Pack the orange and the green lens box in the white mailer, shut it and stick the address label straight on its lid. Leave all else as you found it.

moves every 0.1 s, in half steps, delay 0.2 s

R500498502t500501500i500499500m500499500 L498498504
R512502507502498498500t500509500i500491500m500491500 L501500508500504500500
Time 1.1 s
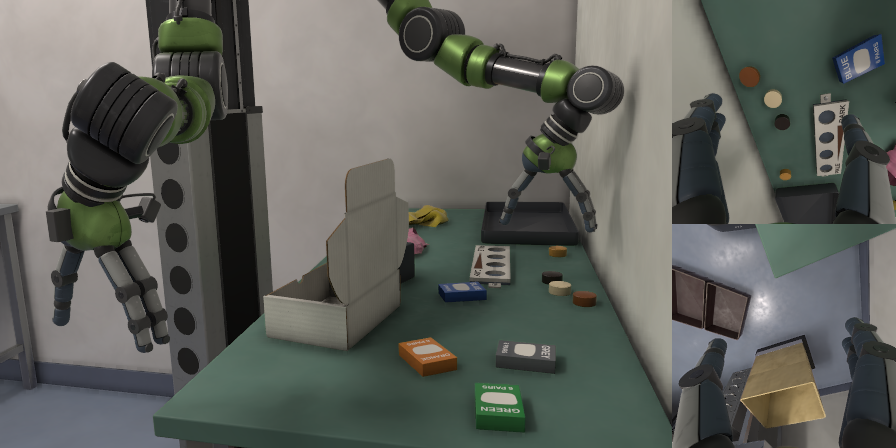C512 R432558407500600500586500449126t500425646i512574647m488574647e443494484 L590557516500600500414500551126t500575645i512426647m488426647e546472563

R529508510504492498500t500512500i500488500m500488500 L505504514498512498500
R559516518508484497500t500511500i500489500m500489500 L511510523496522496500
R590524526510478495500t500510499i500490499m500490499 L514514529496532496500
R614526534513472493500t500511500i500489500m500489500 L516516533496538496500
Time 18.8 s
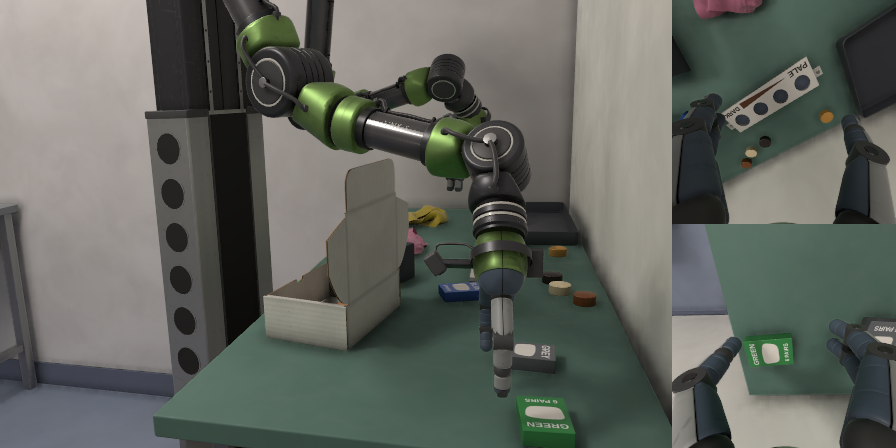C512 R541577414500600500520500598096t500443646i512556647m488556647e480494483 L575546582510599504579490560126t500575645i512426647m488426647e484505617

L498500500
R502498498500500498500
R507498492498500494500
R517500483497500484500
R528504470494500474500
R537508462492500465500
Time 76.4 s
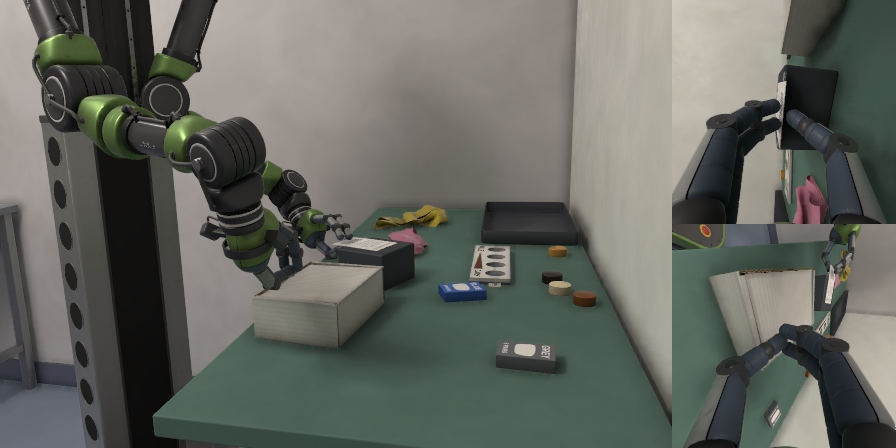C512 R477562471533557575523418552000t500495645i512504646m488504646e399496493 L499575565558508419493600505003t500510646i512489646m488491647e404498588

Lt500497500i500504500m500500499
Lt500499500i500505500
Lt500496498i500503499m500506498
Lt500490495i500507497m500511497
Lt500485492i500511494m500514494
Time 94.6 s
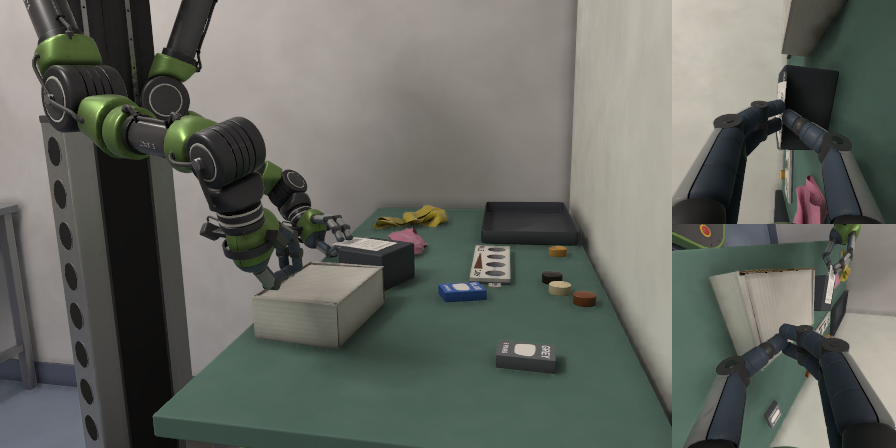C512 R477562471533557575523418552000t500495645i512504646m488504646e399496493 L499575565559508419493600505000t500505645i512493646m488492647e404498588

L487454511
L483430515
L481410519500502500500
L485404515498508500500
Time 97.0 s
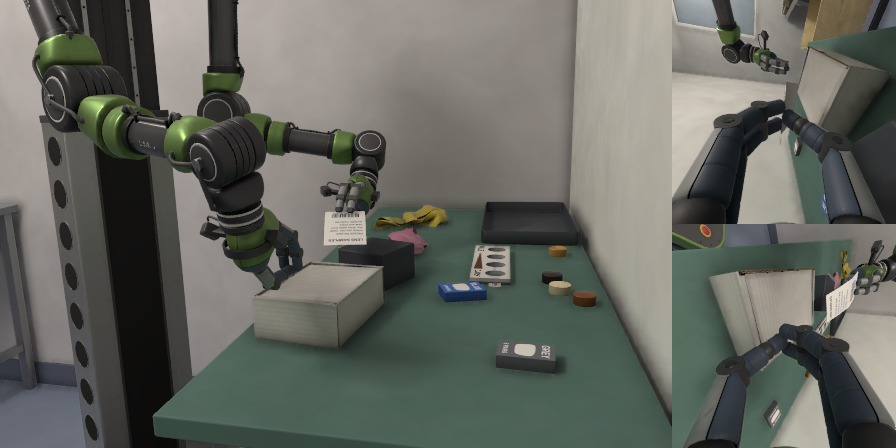C512 R477562471533557575523418553000t500495645i512504646m488504646e399497493 L500554534469512406499599513000t500505645i512493646m488493647e437507603

L477502390508540497500
L475500390508538495500
L476500404506534494500
L479498426506526494500i500512495
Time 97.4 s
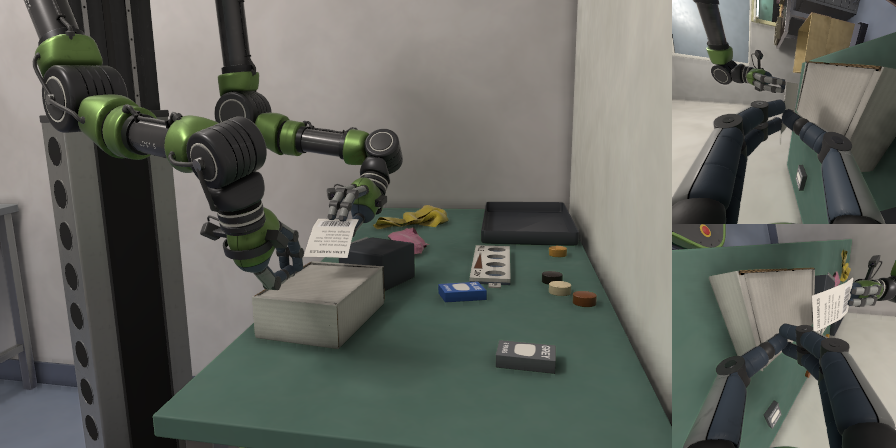C512 R477562471533557575523418553000t500495645i512504646m488504646e399497493 L496555517450516415503599517000t500505645i512493646m488493647e450507598

L485498455
hold
hold
hold
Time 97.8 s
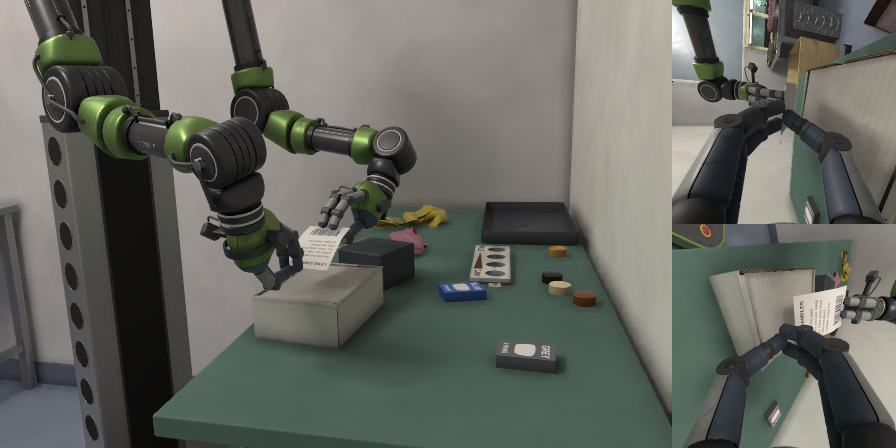C512 R477562471533557575523418552000t500495645i512504646m488504646e399497494 L493555506439520423508598519000t500505645i512493646m488493647e456506592

hold
hold
hold
hold
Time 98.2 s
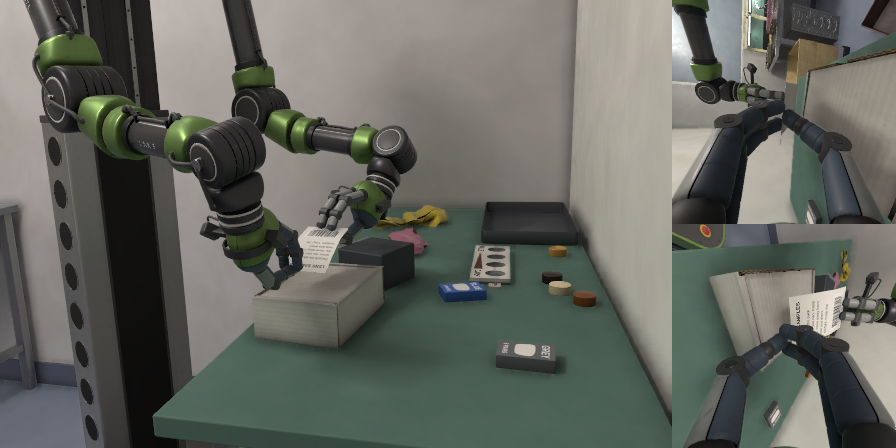C512 R477562471533557575523418552000t500495645i512504646m488504646e399497494 L493555505439520424508598519000t500505645i512493646m488493647e456506592

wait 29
R501500508498500502500 L498504500
R507500518496500502500 L498510500
R516502537490500505500 L500522500502500498500
R524504554484500507500 L500532500506500496500
R532506568479498509500 L500538502512500495500
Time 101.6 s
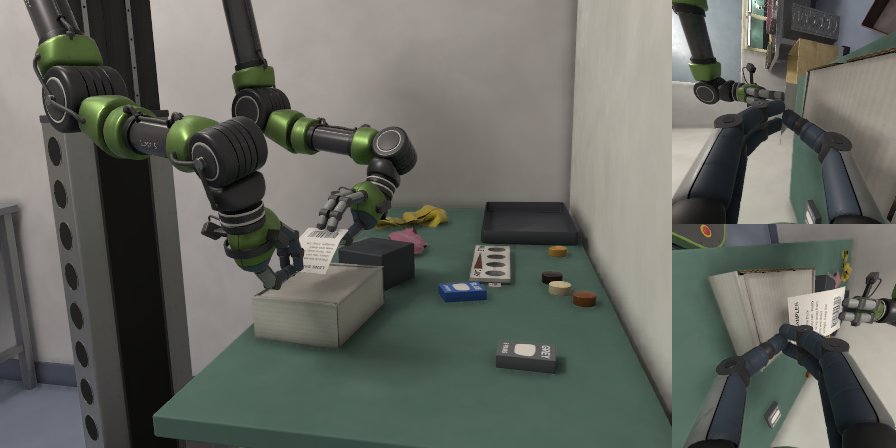C512 R478562472532559574524419553000t500495645i512504646m488504646e399497495 L493556505439520424508598519000t500505645i512493646m488493647e456506592

R533508574479498509500 L502540506521500491500
R533512574480498507500 L501536508529500488500
R529516570484500507500 L503532510535500484500
R526524564488500505500 L503526510537500482500
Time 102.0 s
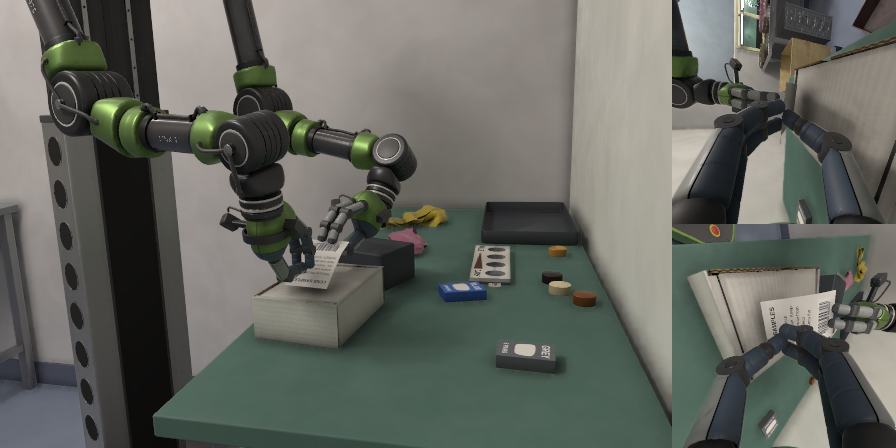C512 R483564483529568568527426562000t500495645i512504646m488504646e399499502 L493562506440528425511596527000t500505645i512493646m488493647e457505591

R522530558492500503500 L503522510537500482500
R517536545494500502500 L501516508531500486500
R512536533496500502500 L500512506525500490500
R507536520 L500506504515500493500
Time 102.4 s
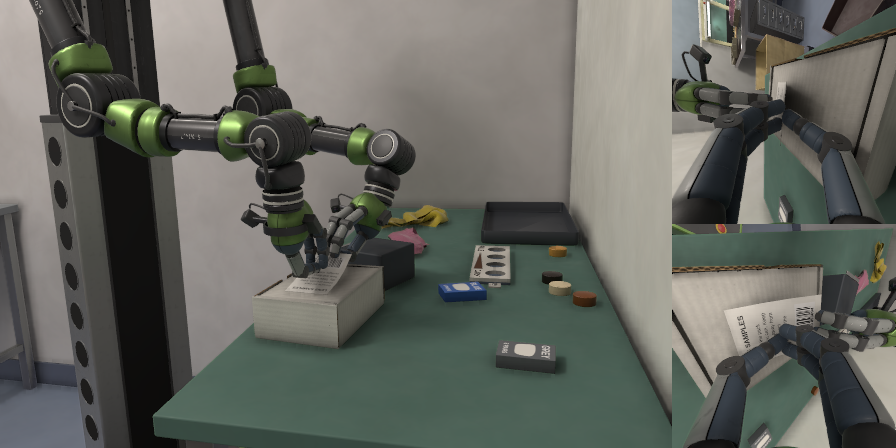C512 R487568493527573563529432567000t500495645i512504646m488504646e401499506 L494567507443548433519587545000t500505645i512493646m488493647e457505590

R503534512498500500500
R500526506
R496520502t500504498i500494497m500494497
R494516496t500507496i500488495m500488495 Li500513493
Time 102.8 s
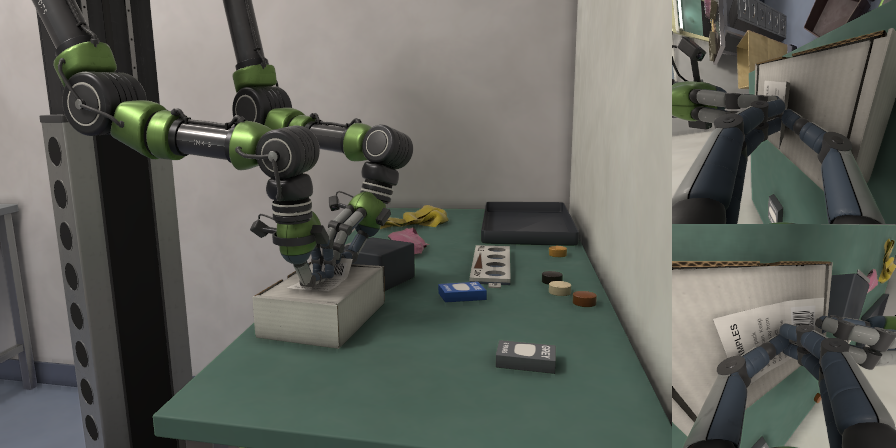C512 R489573495526574562529433568000t500499643i512505647m488505647e402498506 L494569508445555437523582552000t500505645i512493646m488493647e457505589

R491512489t500509495i500486493m500485493
R487512481t500504498i500489495m500488495
R484512473t500500501i500492497m500491497
R482510469t500497502i500494498m500492497
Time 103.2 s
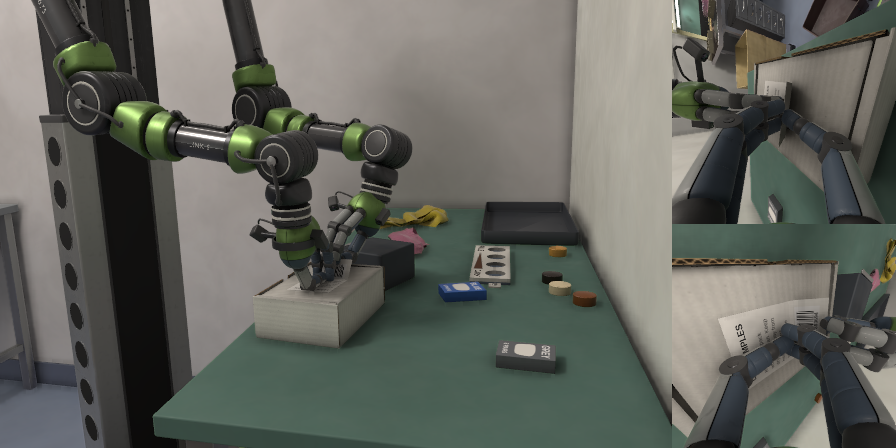C512 R488574495527574562529433568000t500502641i512506647m488507647e402498506 L494569508445555437523582553000t500505645i512493646m488493647e457505589

R480510467m500492497
R480510467
R480510469
R482510475
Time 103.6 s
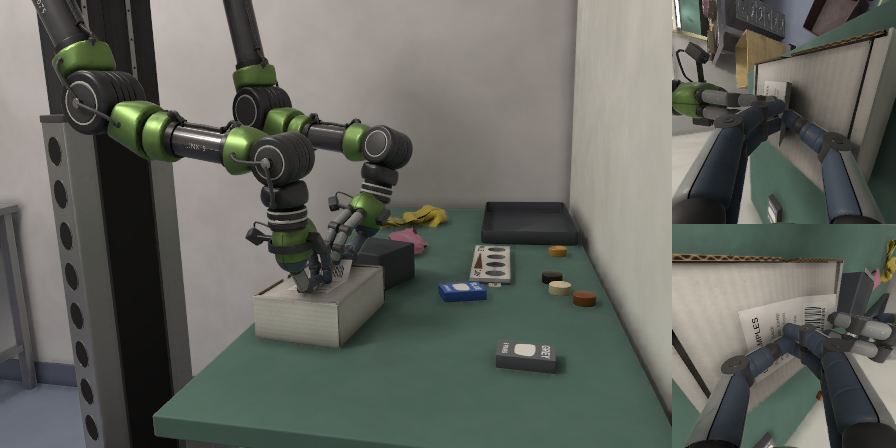C512 R487574490527574562529433568000t500503642i512507648m488509648e402498504 L494569508445555437523582553000t500505645i512493646m488493647e457505589

R483510481 Lt500489495i500510495m500510495
Lt500496499i500503499m500503499
Lt500501500i500499500m500499500
Lt500502500i500498500m500498500
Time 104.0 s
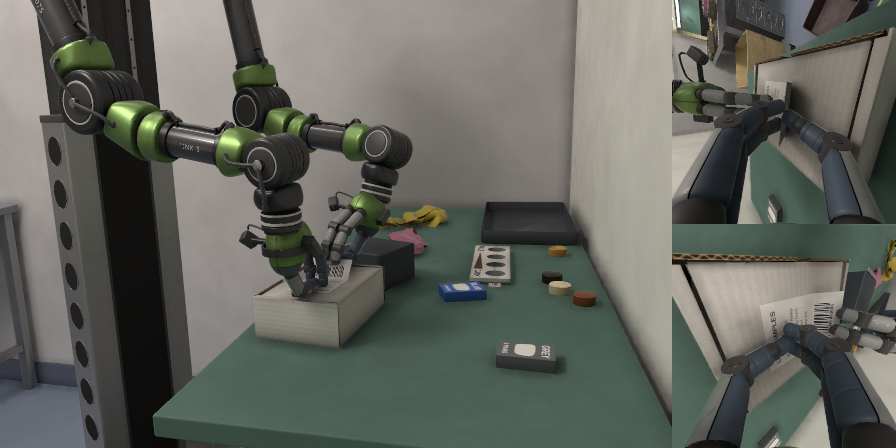C512 R485574486527574562529432568000t500503641i512508648m488509648e402498503 L494569508445555437523582553000t500505645i512493646m488493647e457505589

Lt500503500i500497500m500497500
Lt500504499i500495500m500495500
Lt500508499i500494500m500493500
Lt500508499
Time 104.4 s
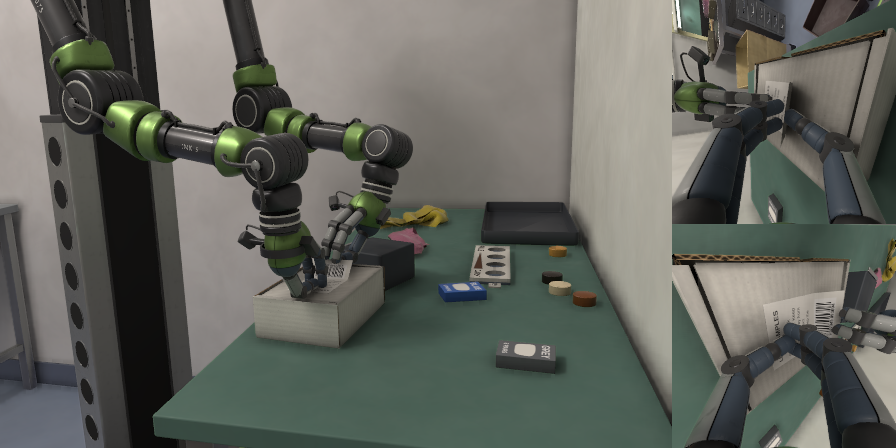C512 R485574486527574562529433568000t500503641i512508648m488509648e402498503 L494569508445555437523582552002t500509646i512490647m488491647e457505589

Lt500507499
hold
hold
hold
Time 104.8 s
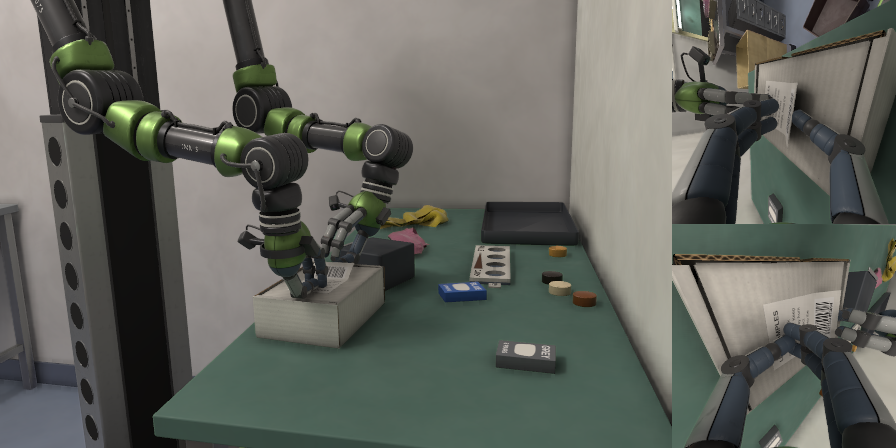C512 R485574486527574562529433568000t500503641i512508648m488509648e402498503 L494569508445555437523582552016t500519645i512485647m488485647e457505589

L500500504t500499500
L503498512
L507498520t500498500
L512496531t500497500
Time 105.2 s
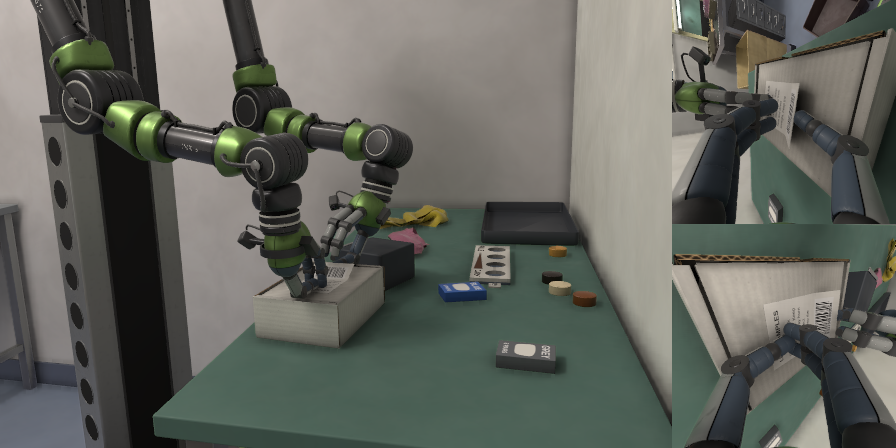C512 R485574486527574562529433568000t500503641i512508648m488509648e402498503 L495569508445555437523582552017t500519646i512485647m488485647e457505589

L515492541502500500500t500496499
R492510499 L517486547506500498500t500495498
L515480539508500497500t500498499
L510478525512500495500
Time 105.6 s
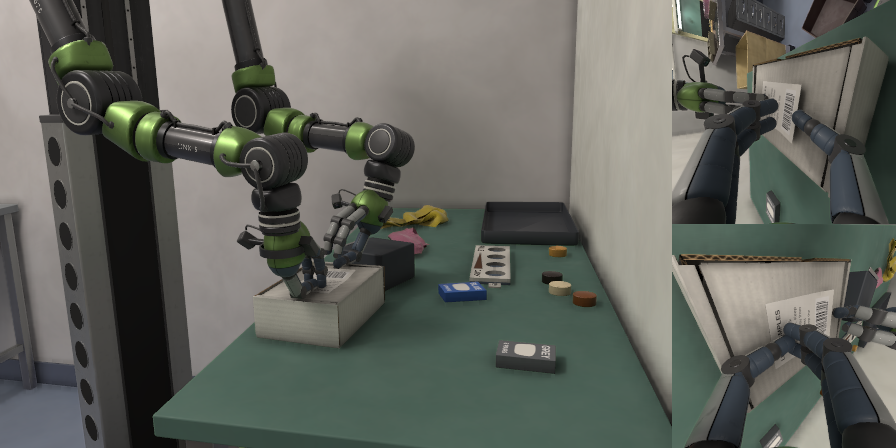C512 R485574486527574561529433568000t500503642i512508648m488509648e401498503 L497568514445556438523582553014t500516645i512485647m488485647e456506591

L507478515515500493500
L503484508t500500501
hold
L500496502
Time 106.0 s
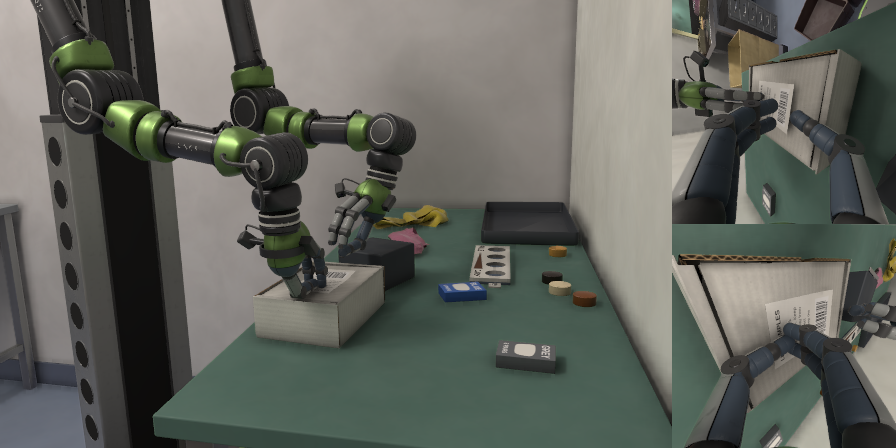C512 R485574486527574562529433568000t500503641i512508648m488509648e402498503 L498565517447561441525577558014t500516645i512485647m488485647e455506592

hold
hold
hold
hold
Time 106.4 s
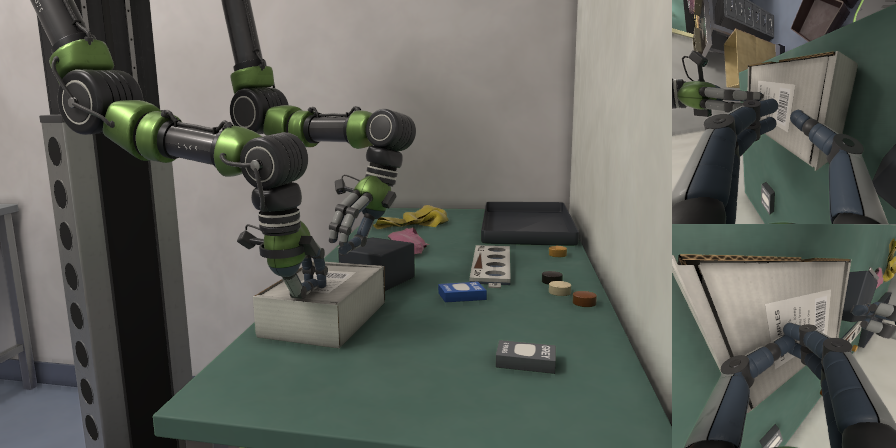C512 R485574486527574561529433568000t500503641i512508648m488509648e402498503 L498565518447562442525577559014t500516646i512485647m488485647e455506592

L498500498
L498500496
hold
hold
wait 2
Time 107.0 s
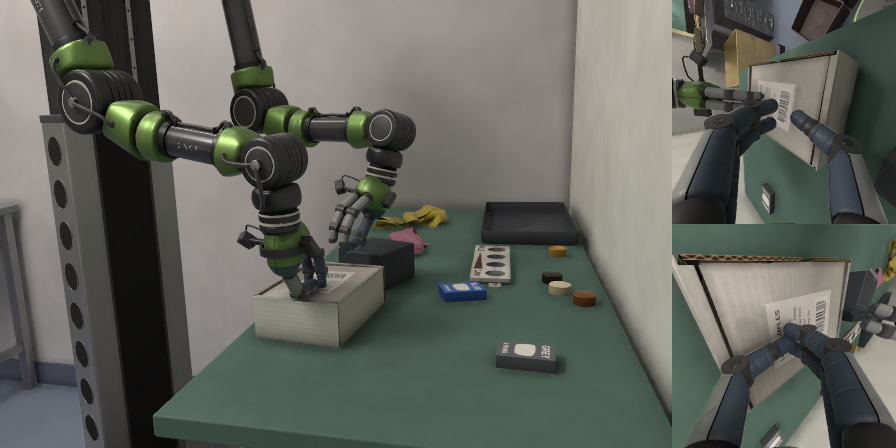C512 R485574486527574561529433568000t500503641i512508648m488509648e402498503 L498565517447562442525577559014t500516646i512485647m488485647e456506591

L494500496500498498500t500494500i500505500m500506500
L491500489501492492500
L485500477501486486500t500494499i500505500m500506499
L480502465501478478500t500494499i500505500m500507499
L475504456502474474500t500495500i500505500m500506500
L471508450502474474500i500505500m500505500
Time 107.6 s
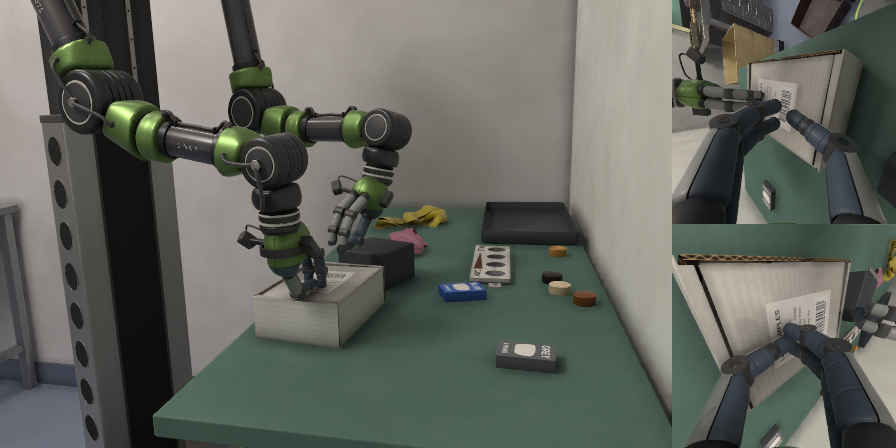C512 R485574486527574561529433568000t500503641i512508648m488509648e402498503 L497565515453565440526575560002t500510645i512490647m488490647e452506593

L472514444503480478500t500498499i500503499m500502499
L472522440505488484500t500492496i500507497m500506497
L474528444507494490500t500488494i500510496m500510496
L479532453506498494500t500487494i500510496m500510496
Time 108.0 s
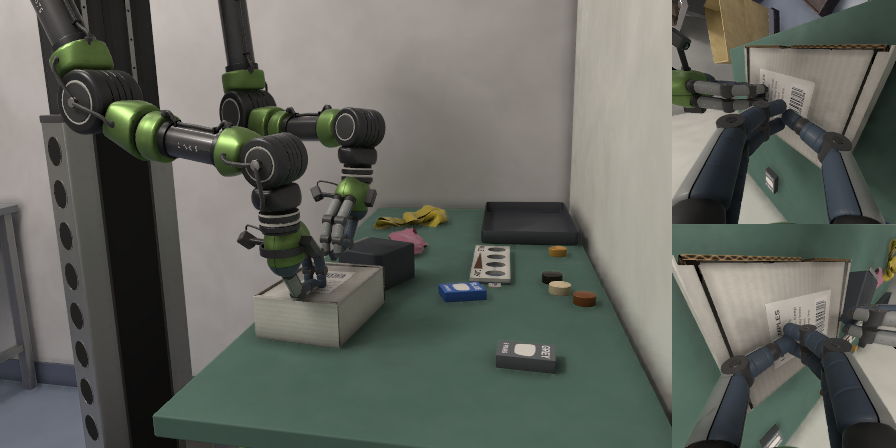C512 R485574486527574561529433568000t500503641i512508648m488509648e402498503 L493567507470571436528570565000t500506645i512495646m488495647e448507595

L484536469t500495498i500504498m500504498
L491536481t500499500i500501500m500501500
L494528494i500501500
L498520502i500501500
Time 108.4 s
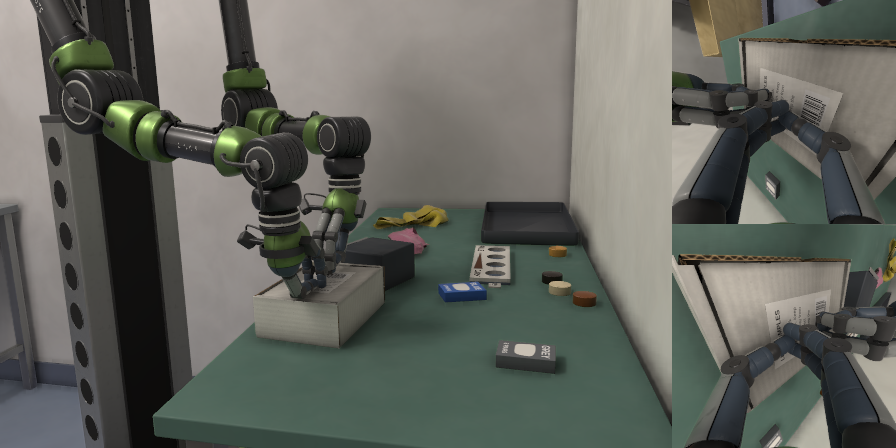C512 R485574486527574561529433568000t500503641i512508648m488509648e402498503 L491572500473574438529567568000t500503644i512496646m488496646e450506591

L501516510t500498499i500505498m500505498
L505514518t500496498i500508496m500509496
L508512527t500493496i500512494m500513494
L510510533t500497499i500509496m500511495
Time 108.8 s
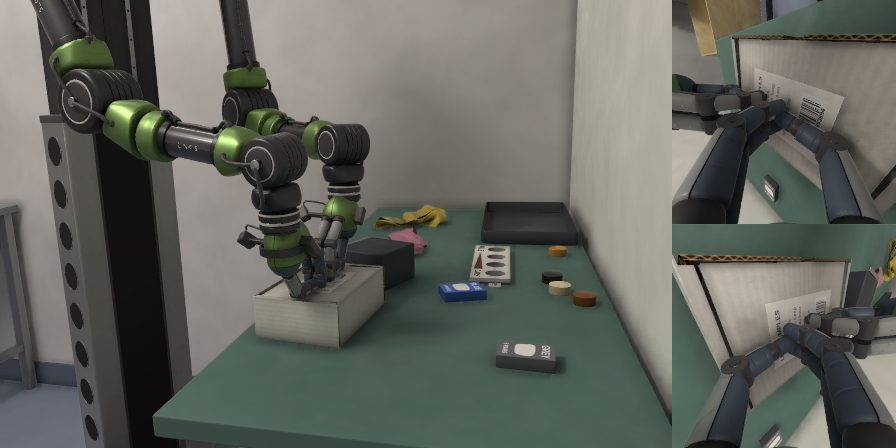C512 R485574486527574561529433568000t500503641i512508648m488509648e402498503 L491574500474574438529568567000t500498642i512494647m488494647e450506591

L512510537t500502501i500505498m500508497
L512510537m500507497
L512510535
L510510533
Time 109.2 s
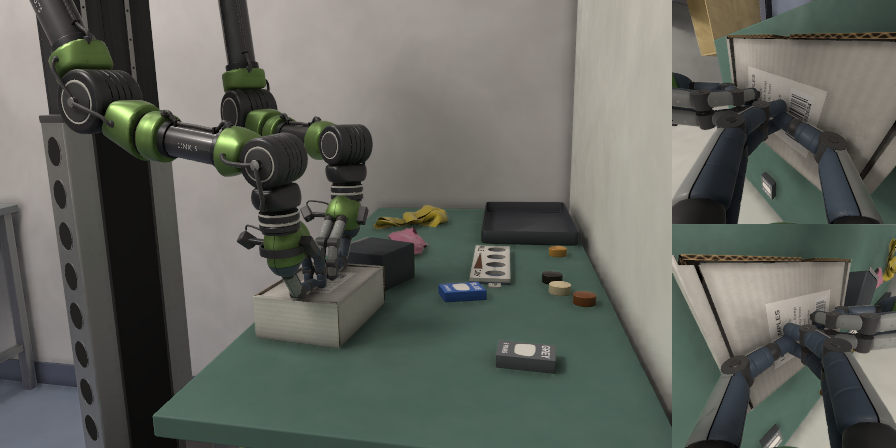C512 R485574486527574561529433568000t500503641i512508648m488509648e402498503 L492574503474573438530568567000t500497642i512494647m488492648e449506593

L506510528
L504508524
L503508518
hold
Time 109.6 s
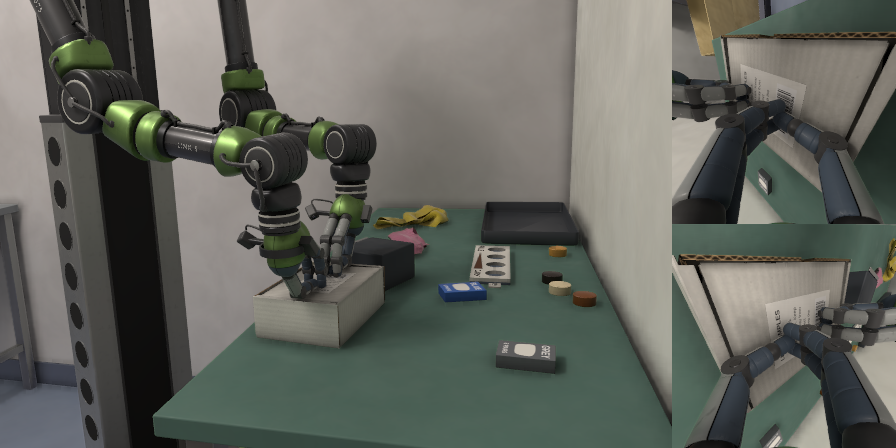C512 R485574486527574561529433568000t500503641i512508648m488509648e402498503 L494574508474573437529568567000t500497641i512493647m488491648e448507595

hold
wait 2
R494506502 L500504506
R494500502 L500498506
R494486502 L498484506
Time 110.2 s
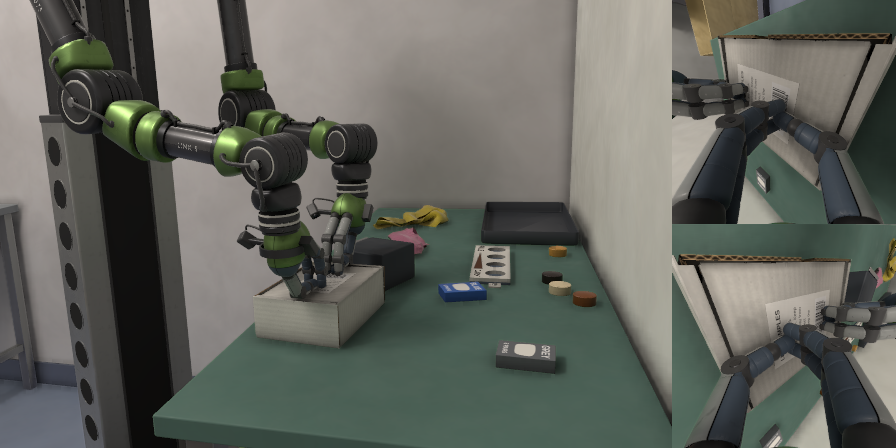C512 R485574486527574561529433568000t500503642i512508648m488509648e402498503 L495574509474574438530568568000t500497642i512493647m488492648e448507595

R492472497t500496502 L499470508t500503501i500505498
R489456485506500498500t500490503i500502499m500502499 L503454518494500502500t500509502i500497499m500498499
R484444471512500495500t500480503i500512500m500512500 L510446535488500505500t500517503i500483501m500483501
R474438446523500489500t500470503i500526500m500526500 L520442557477500511500t500528503i500476500m500478500
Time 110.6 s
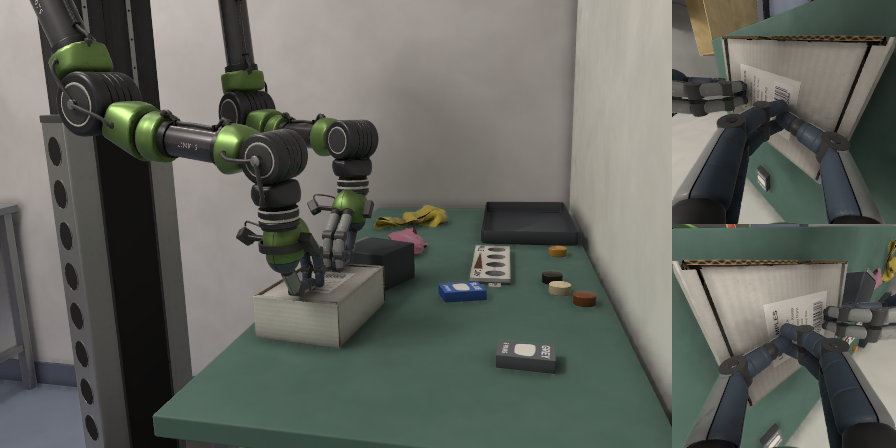C512 R484571485527574562529433568000t500499643i512505647m488505647e400499503 L495571510473574438529568568000t500501643i512495646m488495647e447507596

R467438428529500488500t500475501i500523500m500522500 L529440574471500512500t500523502m500480500
R465442422531498486500t500483500i500518500m500518500 L533446580469500514500t500519500i500485499m500484499
R469450428529498488500 L531452572471500512500i500491500
R476462444523498489500 L522466556477500509500i500495500m500494500
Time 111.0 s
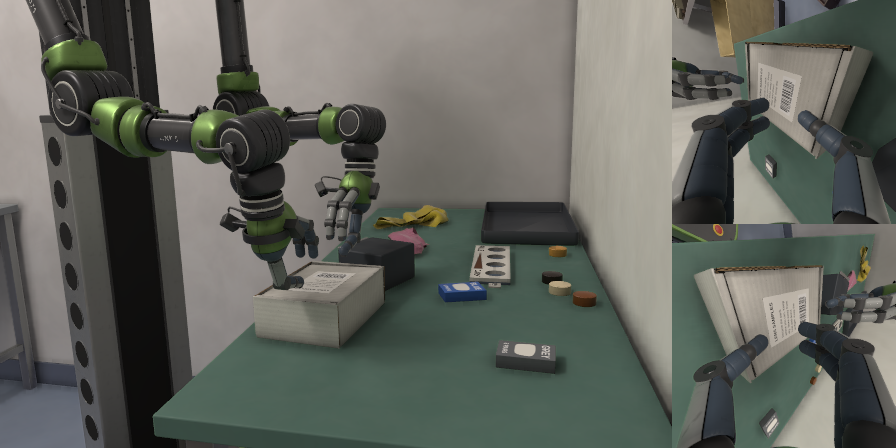C512 R480561476531563571525422558042t500469646i512529647m488528647e399498497 L499561520469563428525578558039t500529646i512472646m488473647e443507601

R483474461516500493500 L515474539484500505500t500502500
R487484479 L506486524492500503500
hold
hold
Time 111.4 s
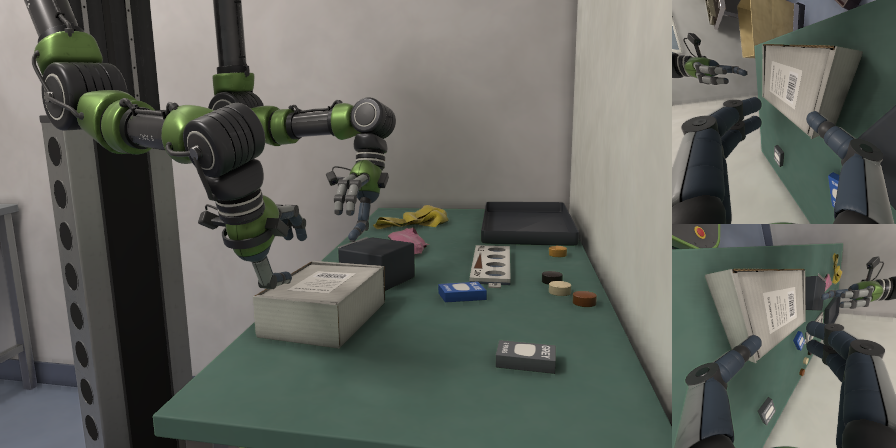C512 R477556468533553578521416549050t500466646i512533647m488533647e400495491 L502556527467553422521585549050t500534646i512467646m488467647e441507602

hold
hold
hold
hold
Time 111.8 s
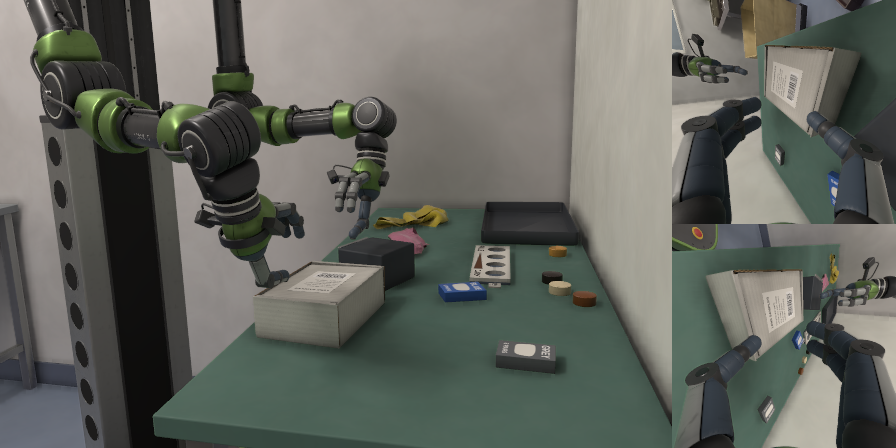C512 R477556468533553578521415549050t500466646i512533647m488533647e400495490 L502556528467553422521585549050t500534646i512467646m488467647e441507602

hold
hold
hold
hold
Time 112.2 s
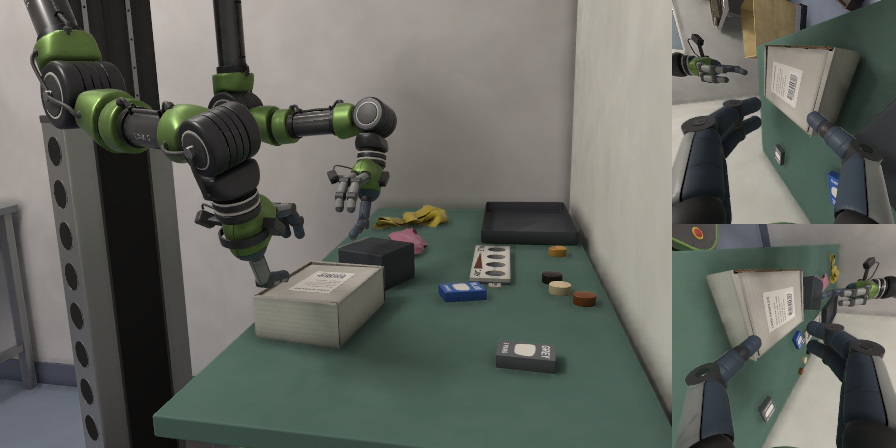C512 R477556467533553578521415549050t500466646i512533647m488533647e400495490 L502556528467553422521585549050t500534646i512467646m488467647e441507602

L500500502
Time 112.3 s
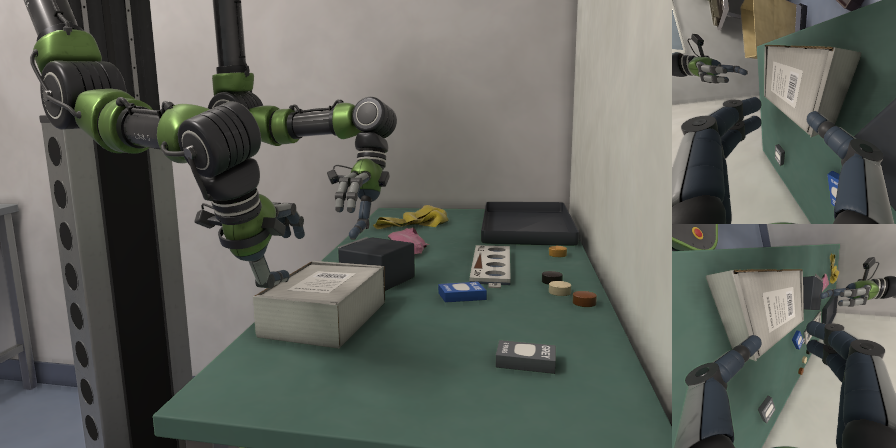C512 R477556468533553578521415549050t500466646i512533647m488533647e400495490 L502556528467553422521585549050t500534646i512467646m488467647e441507602

hold
hold
hold
L498498502
done
